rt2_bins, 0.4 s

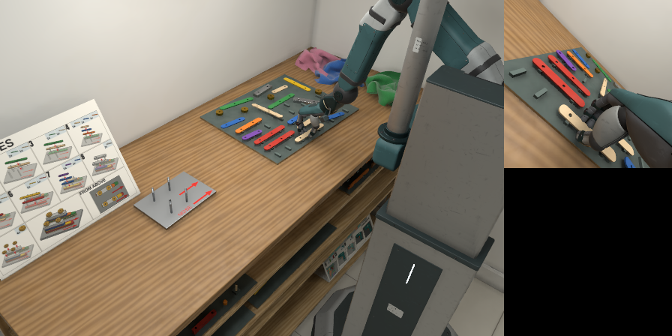R 107 524 25, 3 0 -100, 8 100 0, 15, tips 15 33 124, 24 62 125, 6 62 125. Base. Camera -1017 -126 924, 60 48 -64, 64 -77 3

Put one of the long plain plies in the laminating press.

0 128 128 143 128 128 128 255 128 127 128 128 127 127 128 127 128 128 128 128
